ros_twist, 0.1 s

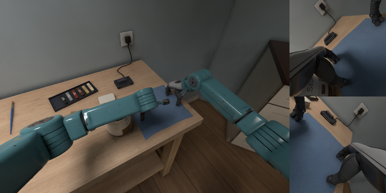R 635 -146 15, 1 0 -100, 89 45 1, 67, tips 15 6 124, 21 88 126, 4 87 125. L 543 31 15, 2 0 -100, -89 -46 -2, 65, tips 15 -7 125, 21 -87 126, 4 -87 125. Base. Head 0 45. Camera 134 0 527, 71 0 -70, 0 -100 0

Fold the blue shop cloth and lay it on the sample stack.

right_twist: {linear: {x: 0.000, y: 0.000, z: 0.000}, angular: {x: 0.00, y: 0.00, z: 0.00}}
right_gripper: {position: 0.048}
right_thumb: {thumb_x: 0.000, thumb_y: 0.000, thumb_z: 0.000}
right_index: {index_x: 0.000, index_y: 0.000, index_z: 0.000}
right_middle: {middle_x: 0.000, middle_y: 0.000, middle_z: 0.000}
left_twist: {linear: {x: 0.000, y: 0.000, z: 0.000}, angular: {x: 0.00, y: 0.00, z: 0.00}}
left_gripper: {position: 0.057}
left_thumb: {thumb_x: 0.000, thumb_y: 0.000, thumb_z: 0.000}
left_index: {index_x: 0.000, index_y: 0.000, index_z: 0.000}
left_middle: {middle_x: 0.000, middle_y: 0.000, middle_z: 0.000}
cmd_vel: {linear: {x: 0.000, y: 0.000}, angular: {z: 0.00}}
head: {pan: 0.00, tilt: 0.00}
